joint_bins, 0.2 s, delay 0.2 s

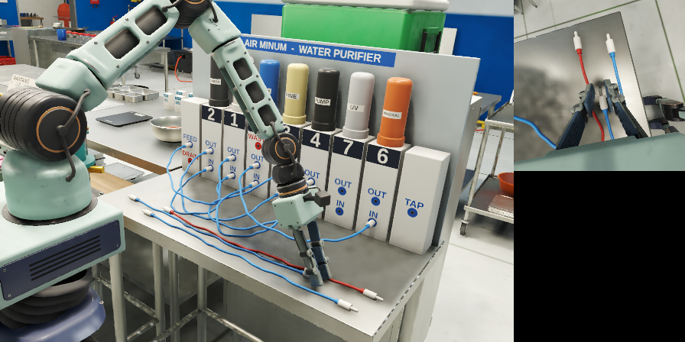R joints -1 53 -34 113 15 11 55, 423 -326 25, 1 -43 -90, -100 -2 0, 23. Torso joints 440. Base. Camera -316 -682 563, 76 55 -36, 60 -80 5

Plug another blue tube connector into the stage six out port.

121 127 126 132 130 128 131 42 128 128 128 128
